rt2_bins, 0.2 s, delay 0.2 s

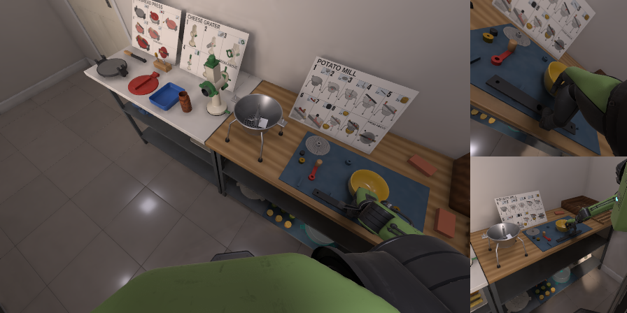R 296 -457 927, -1 -6 -100, 76 -65 3, 23, tips 16 21 106, 17 73 107, 7 44 74, -10 40 66. Base. Camera 118 -7 1633, 52 -5 -85, -10 -99 0

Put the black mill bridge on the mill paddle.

0 128 128 127 128 128 128 194 128 128 128 128 128 128 128 128 128 128 128 128 128 128 128
